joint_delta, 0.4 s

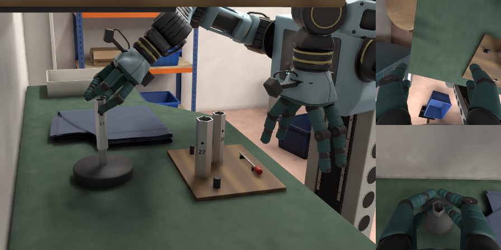R joints 111 8 -109 67 -111 69 -11, 692 -49 175, 72 -16 -67, -23 -97 -1, 1, tips 19 -11 130, 19 7 129, -19 17 131, -19 -17 131. L joints 125 59 -113 91 -72 98 -60, 486 335 165, 0 0 -100, 0 -100 0, 112, tips 19 66 131, 19 -66 131, -19 -66 131, -19 66 131. Torso joints 563. Camera 1014 790 436, -52 -79 -33, -84 54 3

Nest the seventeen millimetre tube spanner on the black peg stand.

R470503479521468478542499t500505498i500492496m500486494r500514494 L500500500501500500500500
